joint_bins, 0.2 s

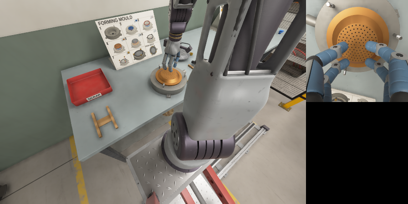R joints 30 12 123 0 44 -145, 657 -212 124, 1 0 -100, -41 91 0, 30, tips 18 -23 147, 18 23 147, -18 24 146, -18 -23 146. Torso joints 380. Base. Camera 283 151 490, 48 -31 -82, -54 -84 0

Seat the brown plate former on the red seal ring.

128 127 129 128 128 137 61 128 128 128 128 128 128 128 128 128 128 128 128 128 128 128 128
